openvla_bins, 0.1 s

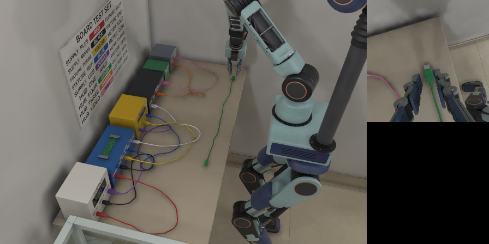R 258 -259 1775, 7 55 83, 96 18 -20, 25. Base. Camera 1074, 0 -73 -68

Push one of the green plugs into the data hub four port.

128 132 131 128 128 128 46 128 128 128
